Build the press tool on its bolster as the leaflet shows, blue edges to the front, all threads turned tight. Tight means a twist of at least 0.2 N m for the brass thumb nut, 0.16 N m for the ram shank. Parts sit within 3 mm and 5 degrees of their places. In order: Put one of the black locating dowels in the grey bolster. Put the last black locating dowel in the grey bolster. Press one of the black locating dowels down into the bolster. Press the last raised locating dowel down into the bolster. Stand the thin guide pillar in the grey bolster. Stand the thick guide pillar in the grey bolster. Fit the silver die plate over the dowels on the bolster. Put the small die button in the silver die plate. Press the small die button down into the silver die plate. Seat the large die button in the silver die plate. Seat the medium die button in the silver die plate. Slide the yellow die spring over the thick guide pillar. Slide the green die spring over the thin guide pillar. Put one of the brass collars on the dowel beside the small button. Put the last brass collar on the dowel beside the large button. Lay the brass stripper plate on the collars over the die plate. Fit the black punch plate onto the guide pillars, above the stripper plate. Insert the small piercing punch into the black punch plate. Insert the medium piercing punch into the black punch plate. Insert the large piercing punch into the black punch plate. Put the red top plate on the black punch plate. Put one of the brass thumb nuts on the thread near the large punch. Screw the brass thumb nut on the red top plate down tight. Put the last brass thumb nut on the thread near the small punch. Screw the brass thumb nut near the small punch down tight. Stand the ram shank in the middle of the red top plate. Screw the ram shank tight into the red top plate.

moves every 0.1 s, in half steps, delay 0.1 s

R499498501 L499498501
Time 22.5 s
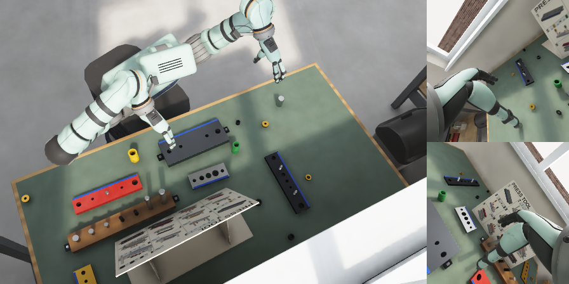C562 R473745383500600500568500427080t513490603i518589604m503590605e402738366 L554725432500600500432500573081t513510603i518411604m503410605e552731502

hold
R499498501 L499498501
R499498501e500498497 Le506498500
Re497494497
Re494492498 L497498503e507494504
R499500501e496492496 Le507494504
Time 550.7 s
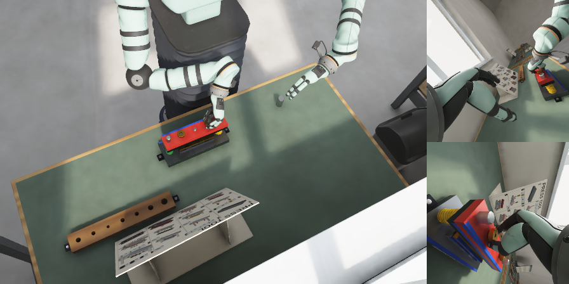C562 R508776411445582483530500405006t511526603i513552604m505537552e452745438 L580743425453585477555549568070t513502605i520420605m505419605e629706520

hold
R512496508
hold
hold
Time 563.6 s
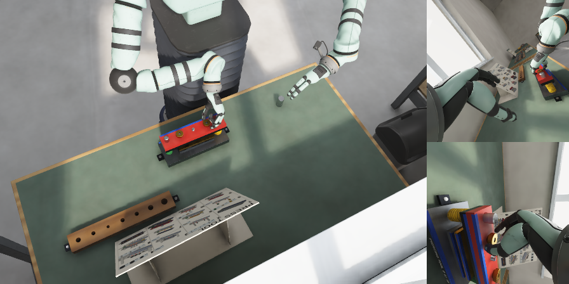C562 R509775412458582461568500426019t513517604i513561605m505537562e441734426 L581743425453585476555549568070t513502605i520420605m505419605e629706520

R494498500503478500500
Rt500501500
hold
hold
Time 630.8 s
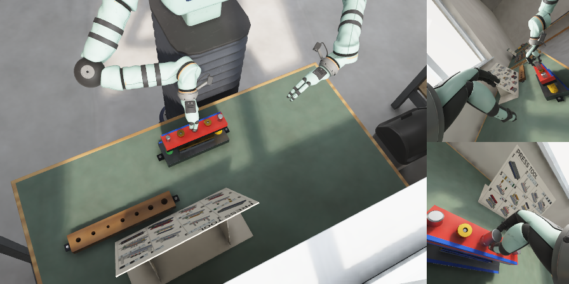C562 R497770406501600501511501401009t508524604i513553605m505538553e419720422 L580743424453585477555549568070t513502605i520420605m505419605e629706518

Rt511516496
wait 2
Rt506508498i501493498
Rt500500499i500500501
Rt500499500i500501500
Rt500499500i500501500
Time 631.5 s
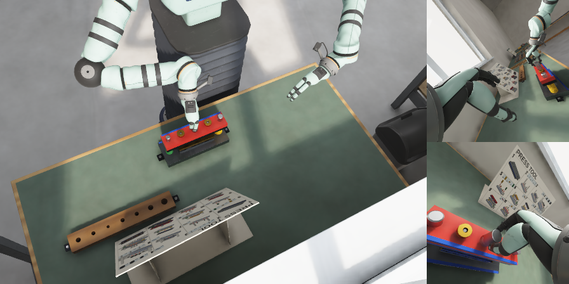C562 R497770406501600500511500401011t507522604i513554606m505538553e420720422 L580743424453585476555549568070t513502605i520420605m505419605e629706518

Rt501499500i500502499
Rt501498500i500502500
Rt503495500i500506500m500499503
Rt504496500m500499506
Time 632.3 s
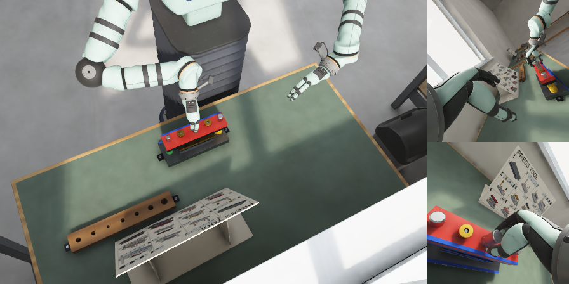C562 R497770406499600501512501401020t511516604i513562605m505536560e420720422 L581743424453585476555549568070t513502605i520420605m505419605e629706519

R503496503496476520500e517486483
R503496503494468524500
R504498504492464527500
R503498505489460528500
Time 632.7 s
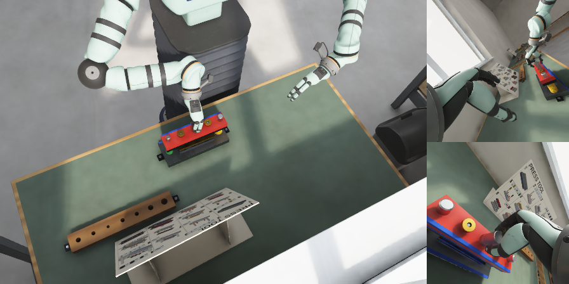C562 R497770406483598495532500405020t512516604i513562605m505536562e423717419 L581743424453585476555549568070t513502605i520420605m505419605e629706519

R503498505485458529500
R502498507482456529500
R501500508479454530500
R501500508475452528500e513488488
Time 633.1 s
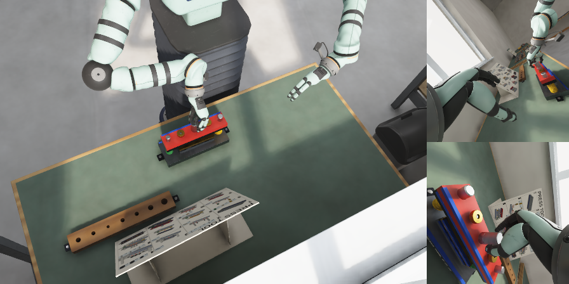C562 R498770406467591474561500421020t512516604i513562605m505536562e427716417 L581743424453585476555549568070t513502605i520420605m505419605e629706519

R502500507480462522500
R500498503491482510500
hold
hold
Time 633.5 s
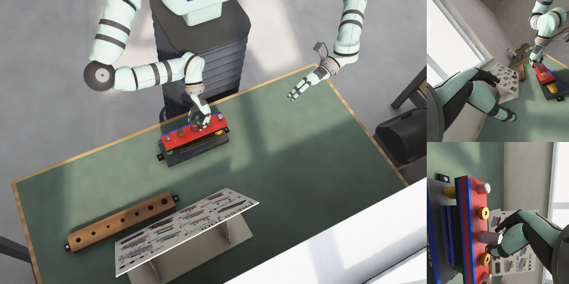C562 R498770407463582456577501437020t512516604i513562605m505536562e429714415 L581743424453585476555549568070t513502605i520420605m505419605e629706519

Rt501502500i500498500
Rt501504500i500496500
Ri500496500
Rt500504500i500496500
Rt500498500i500496500
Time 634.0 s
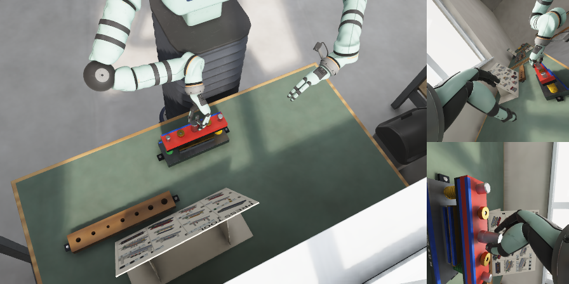C562 R498770407463582456577501436015t513519604i513558605m505536562e428714415 L581743424453585476555549568070t513502605i520420605m505419605e629706519

Ri500496500
Ri500495500
Ri500495500
Rt500500501i500499500
Rt501510499i501491497m500500499
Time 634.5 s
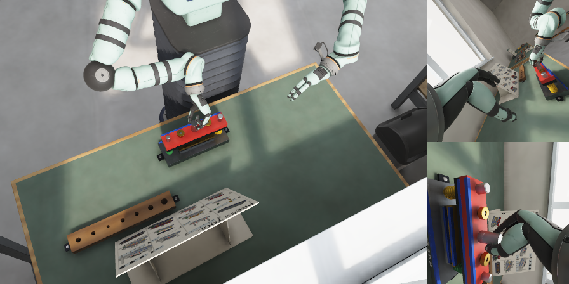C562 R498770406463582456577501436015t512517604i513554606m505536562e428714415 L581743424453585476555549568070t513502605i520420605m505419605e629706519

Rt502524494i504479491m500500498
Rt504535485i507468482m500500497
Rt504536483i506466479
Rt504536483i504465478m500500497
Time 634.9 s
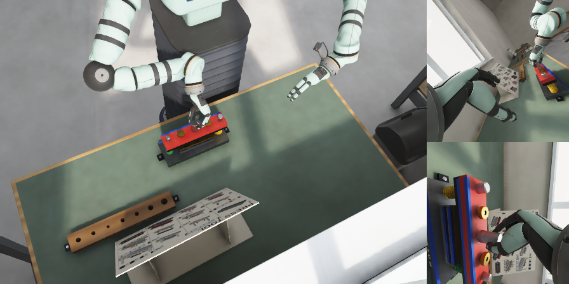C562 R498770406463582456577501436010t513521604i515552605m505537560e428714415 L581743424453585476555549568070t513502605i520420605m505419605e629706519

hold
Ri507465479m500500497
hold
R499496501500502500500
R499498501500512500500m500500498
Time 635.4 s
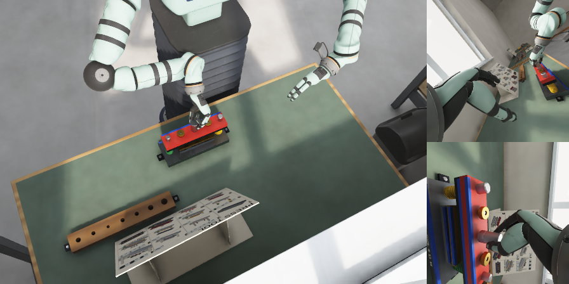C562 R498770407463582456577501436010t513522604i513552605m505537556e428714415 L581743424453585476555549568070t513502605i520420605m505419605e629706519

R500498503500522500500
R500500500500528500500
R500500500500530500500m500501498
R499500501499528499500
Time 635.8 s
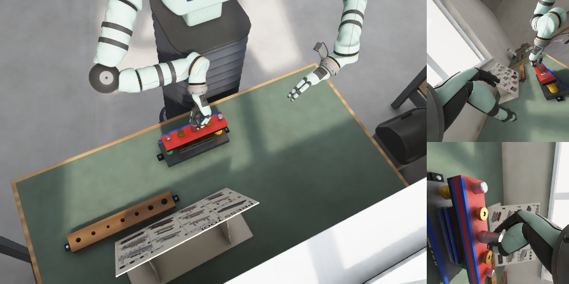C562 R498770406457582462567501426010t511522604i513552605m506537554e431720417 L581743424453585476555549568070t513502605i520420605m505419605e629706519

R497500500499522501500t508536482e519528514
R496498502500514503500
R497498503500506500500
hold
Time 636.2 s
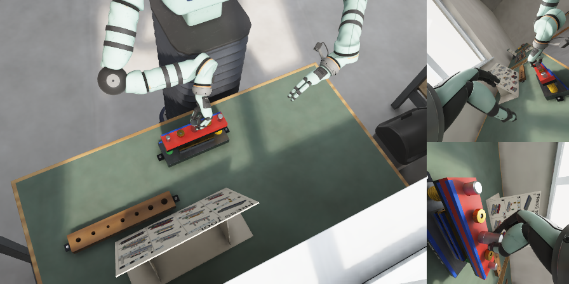C562 R498770406452582469554500416010t509521604i514551605m506538553e435726420 L581743424453585476555549568070t513502605i520420605m505419605e629706519

Rt510537482i507467480
hold
hold
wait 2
R496500502501510501500t511537482
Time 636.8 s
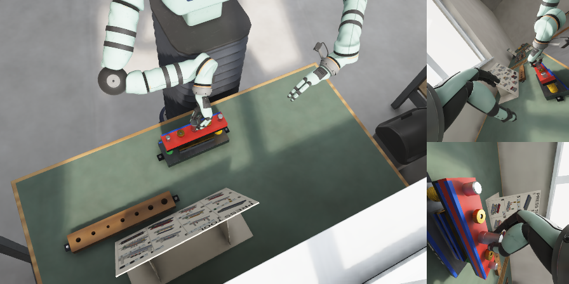C562 R498770406452582469554500416010t509521604i513551605m506538553e435726420 L581743424453585476555549568070t513502605i520420605m505419605e629706519

R496500502501518501500
R496500502500514500500
hold
hold
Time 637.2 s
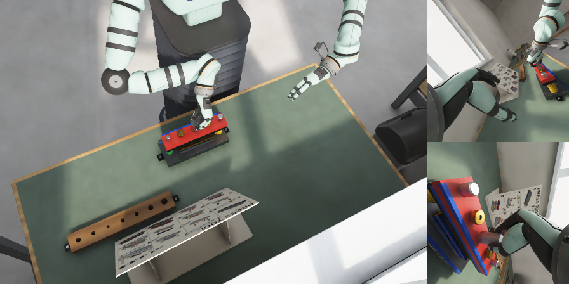C562 R498770406450582473547500412010t509521604i513551605m506538553e436730422 L581743424453585476555549568070t513502605i520420605m505419605e629706519

hold
Rt512537481i507468481
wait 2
R497500503501510501500
R496500502501516501500
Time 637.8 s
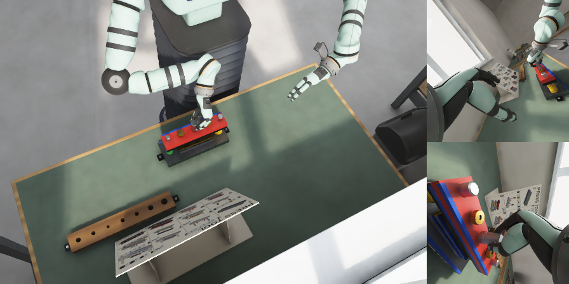C562 R498770406450582473547500412010t510521604i513551605m506538553e436730423 L581743424453585476555549568070t513502605i520420605m505419605e629706519

hold
hold
hold
Rt513537481
hold
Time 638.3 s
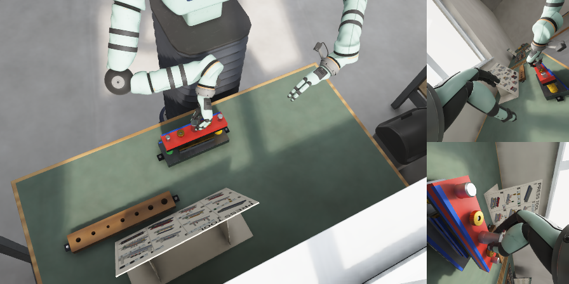C562 R498770406448582477541500409010t510521604i513551605m506538553e438733425 L581743424453585476555549568070t513502605i520420605m505419605e629706519

hold
R497500503500512500500e511516512
R499500501500518500500
R499500501500512500500
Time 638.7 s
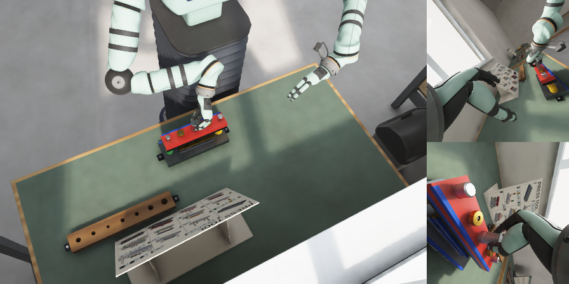C562 R498770406447582478538500408010t511521604i513551605m506538553e439734426 L581743424453585476555549568070t513502605i520420605m505419605e629706519

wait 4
Rt513538481i507468482
hold
hold
Rt508521493i503482493
Rt499500500i500499500
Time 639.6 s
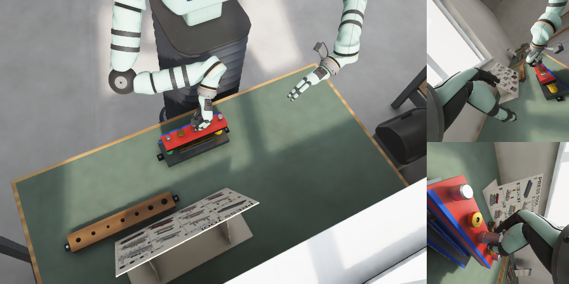C562 R498770406446582481534500406010t511521604i513551605m506538553e440737428 L581743424453585476555549568070t513502605i520420605m505419605e629706519

Rt500499500i500501500
Rt500499500i499501500
R497500503t501498500i500501500
Rt501498500i500501500
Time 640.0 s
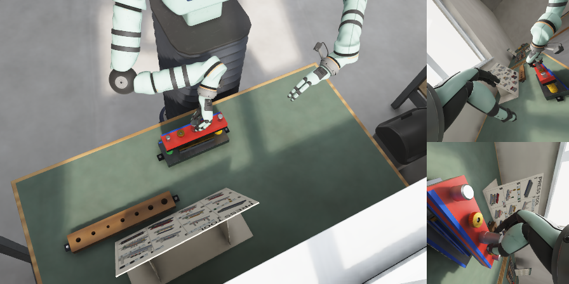C562 R498770406446582481533500406014t510519604i513554605m506538553e440737428 L581743424453585476555549568070t513502605i520420605m505419605e629706519

Rt501493500i500508500m500499503
Rt502494500i500512500m500499506
Rt502497500i500510500m500499506
Ri499504500m500500505
